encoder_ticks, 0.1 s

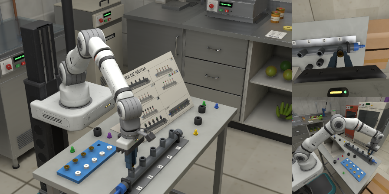R joints 32 46 69 0 65 -32, 626 -349 108, 0 0 -100, 1 -100 0, 20. Torso joints 495. Camera 1303 -1326 987, -47 75 -46, 85 53 -1
2408,2574,2832,2048,2787,1683,20,495

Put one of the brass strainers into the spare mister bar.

2408,2578,2838,2048,2778,1683,17,495
